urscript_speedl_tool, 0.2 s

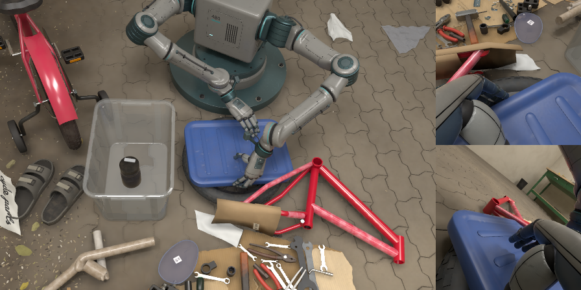R 239 1320 995, 23 95 -21, 69 -31 -66, 93, tips 22 -14 121, 21 102 120, 4 102 123, -12 103 120, -28 100 99. L 190 1306 779, -50 80 34, -1 -40 92, 85, tips 15 0 122, 21 -98 121, 4 -100 122, -13 -100 119, -27 -95 102. Camera 1408, 8 82 56, 100 -9 0

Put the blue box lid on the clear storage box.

speedl(in_tool([0.002, -0.001, -0.003, 0.00, 0.00, 0.00]), a=5) # right
rq_move(23) # right
set_thumb([-0.018, 0.015, 0.000]) # right
set_index([0.000, 0.000, 0.000]) # right
set_middle([0.000, 0.000, 0.000]) # right
set_ring([0.000, 0.000, 0.000]) # right
set_little([0.000, 0.000, 0.000]) # right
speedl(in_tool([-0.001, 0.004, 0.003, 0.00, 0.00, 0.00]), a=5) # left
rq_move(66) # left
set_thumb([0.000, 0.000, 0.000]) # left
set_index([-0.001, 0.005, 0.002]) # left
set_middle([0.000, 0.009, 0.000]) # left
set_ring([0.004, 0.013, 0.001]) # left
set_little([0.000, 0.000, 0.000]) # left
